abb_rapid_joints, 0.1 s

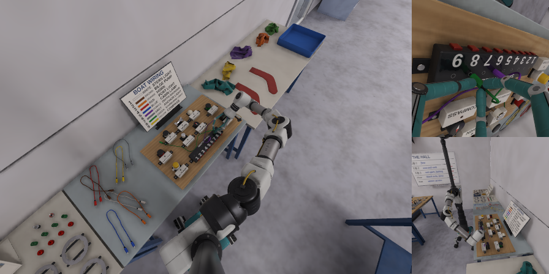R joints 66 73 -100 58 -34 78 55, 476 -447 63, 1 70 -71, -1 71 70, 8, tips 0 -14 200, 10 5 199, -5 4 198. Torso joints 445. Base. Camera 31 -50 1099, 38 -27 -89, -59 -81 0
MoveAbsJ [66.3,72.8,-100.2,58.0,-34.3,77.9,55.0], vmax, fine, tool0;
g_MoveTo 8.4;
Set_thumb [0.0,-13.7,199.7];
Set_index [9.9,5.3,199.1];
Set_middle [-5.3,4.3,198.4];
Set_torso [444.8];
Set_base [0.0,0.0,0.0];

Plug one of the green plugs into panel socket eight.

MoveAbsJ [65.8,72.5,-100.3,57.5,-34.1,77.8,54.6], vmax, fine, tool0;
g_MoveTo 0.0;
Set_thumb [0.0,-13.6,199.7];
Set_index [1.4,2.3,197.1];
Set_middle [3.4,1.6,195.3];
Set_base [-0.1,-0.1,0.0];
